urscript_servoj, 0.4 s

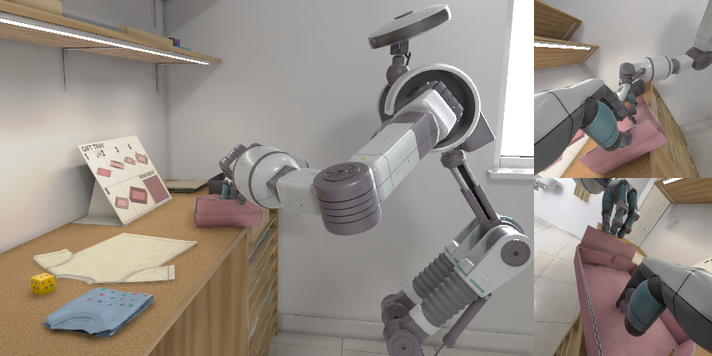R joints 55 31 -22 107 73 -71 -35, 694 -88 20, 10 28 -95, 36 88 30, 0, tips 29 53 100, 27 51 150, 8 54 93. L joints 81 59 -61 119 109 -32 -42, 625 60 116, 14 -51 -85, -24 82 -53, 35, tips 21 -30 153, 30 -86 154, 6 -86 154. Torso joints 392. Base. Camera 309 1510 428, 16 -97 -17, -99 -16 0
servoj([0.9675, 0.5497, -0.3881, 1.8702, 1.2772, -1.2337, -0.6086]) # right
rq_move(255) # right
set_thumb([0.029, 0.053, 0.100]) # right
set_index([0.027, 0.051, 0.150]) # right
set_middle([0.008, 0.054, 0.093]) # right
servoj([1.4050, 1.0374, -1.0688, 2.0684, 1.8942, -0.5515, -0.7276]) # left
rq_move(179) # left
set_thumb([0.021, -0.030, 0.153]) # left
set_index([0.030, -0.086, 0.154]) # left
set_middle([0.006, -0.086, 0.154]) # left
set_torso([0.392])
set_base([0.000, 0.000, 0.0000])

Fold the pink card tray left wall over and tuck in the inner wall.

servoj([0.9614, 0.5463, -0.3933, 1.8594, 1.2694, -1.2262, -0.6197]) # right
set_thumb([0.030, 0.055, 0.099]) # right
set_index([0.026, 0.052, 0.150]) # right
set_middle([0.008, 0.054, 0.094]) # right
servoj([1.3302, 1.1170, -0.9892, 2.0400, 2.0683, -0.6071, -0.9129]) # left
rq_move(177) # left
set_thumb([0.021, -0.029, 0.153]) # left
set_index([0.030, -0.087, 0.154]) # left
set_middle([0.006, -0.086, 0.155]) # left
set_base([0.000, 0.000, 0.0003])
